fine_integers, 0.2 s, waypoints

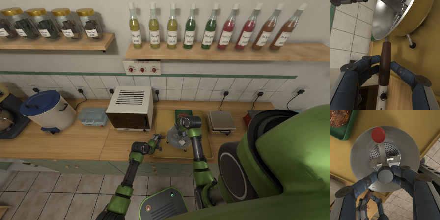R 442 -288 1045, -1 0 -100, -98 -22 1, 24, tips 0 -22 144, 12 20 146, -12 19 146. L 489 -142 984, 55 -71 -43, -47 16 -87, 17, tips 0 18 145, 12 -16 146, -12 -16 146. Base. Camera 103 -30 1824, 58 -24 -78, -38 -92 0
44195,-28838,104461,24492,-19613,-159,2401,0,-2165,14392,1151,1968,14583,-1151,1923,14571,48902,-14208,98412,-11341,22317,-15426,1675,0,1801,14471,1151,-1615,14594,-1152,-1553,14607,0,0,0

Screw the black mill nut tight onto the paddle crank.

44315,-28898,104583,23105,-21311,84,2333,0,-2265,14392,1151,2068,14583,-1151,2023,14571,48914,-14156,98422,-11346,22308,-15412,157,0,496,13973,1151,-431,14198,-1151,-546,14207,-2,3,1
